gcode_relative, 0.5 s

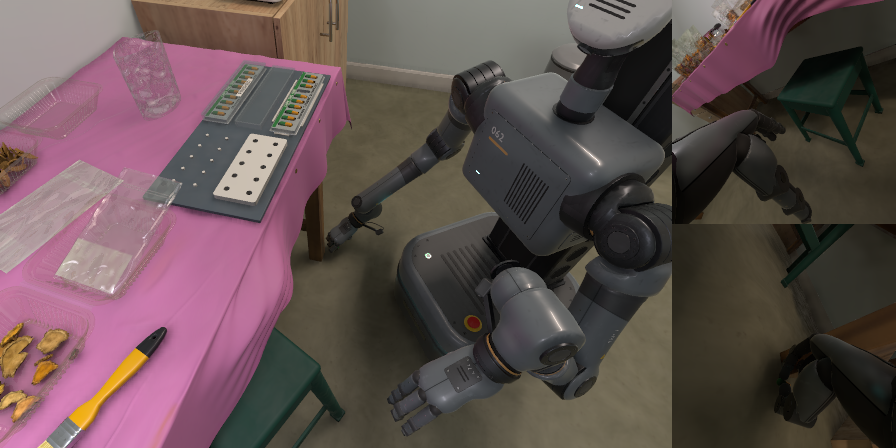R 341 -405 23, 23 -26 -94, 93 34 14, 0, tips 17 35 107, 25 55 109, 6 44 68, -13 41 60. L 449 274 575, 0 0 -100, -100 0 0, 96, tips 17 13 122, 29 -106 123, 6 -107 125, -18 -107 121. Camera 652 367 1206, -24 -58 -78, -93 37 1

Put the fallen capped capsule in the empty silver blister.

T1 G91 G1 X-5.2 Y1.0 Z7.8 A0.0 B0.0 C0.0 S0.4
